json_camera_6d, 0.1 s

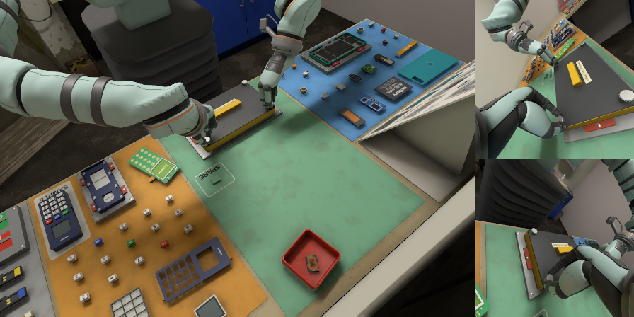R -68 -44 611, 8 59 80, 36 -77 53, 3, tips 12 28 104, 14 49 105, 6 37 57. L 76 -134 660, 10 58 81, 51 -72 46, 3, tips 12 -28 104, 14 -49 106, 5 -36 58. Base. Camera 500, -9 -59 -80
{"right": {"position": [-0.068, -0.044, 0.611], "rotation": [-0.931, -0.240, 0.274, 0.355, -0.767, 0.534], "gripper": 0.003, "thumb": [0.012, 0.028, 0.104], "index": [0.014, 0.049, 0.105], "middle": [0.006, 0.037, 0.057]}, "left": {"position": [0.076, -0.134, 0.660], "rotation": [-0.855, -0.366, 0.367, 0.509, -0.724, 0.465], "gripper": 0.003, "thumb": [0.012, -0.028, 0.104], "index": [0.014, -0.049, 0.106], "middle": [0.005, -0.036, 0.058]}, "base": [0.000, 0.000, 0.000]}

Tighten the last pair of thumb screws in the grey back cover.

{"right": {"position": [-0.069, -0.045, 0.610], "rotation": [-0.700, -0.534, 0.474, 0.709, -0.602, 0.368], "gripper": 0.000, "thumb": [0.014, 0.039, 0.100], "index": [0.015, 0.038, 0.101], "middle": [0.006, 0.037, 0.055]}, "left": {"position": [0.076, -0.134, 0.659], "rotation": [-0.567, -0.631, 0.530, 0.818, -0.507, 0.271], "gripper": 0.000, "thumb": [0.014, -0.041, 0.100], "index": [0.016, -0.034, 0.100], "middle": [0.005, -0.036, 0.056]}, "base": [0.000, 0.000, 0.000]}
